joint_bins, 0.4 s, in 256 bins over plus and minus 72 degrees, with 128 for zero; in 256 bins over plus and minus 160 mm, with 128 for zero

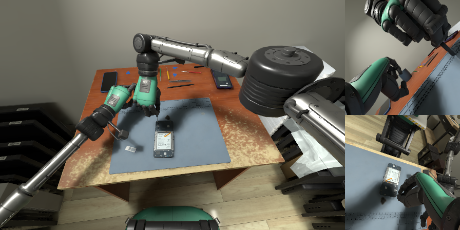R joints 92 -4 -94 50 111 -97 -109, 481 60 845, 14 -13 -98, -95 26 -17, 0, tips 16 37 124, 21 50 122, 4 48 119, -9 33 67, -19 34 62. L joints 10 39 -23 106 -14 -4 41, 578 161 825, 73 -24 -63, -54 37 -76, 10, tips 17 -29 107, 18 -65 108, 7 -44 74, -10 -41 65, -21 -40 59. Torso joints 217. Base. Head 0 44. Camera 148 0 1258, 60 0 -80, 0 -100 0

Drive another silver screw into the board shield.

128 129 129 130 128 129 132 0 128 128 128 128 128 128 128 128 128 128 128 128 128 128 128 128 128 128 128 128 128 128 27 128 128 128 128 128 128 128 128 128 128 128 128 128 128 128 128 128 128 128 128 128
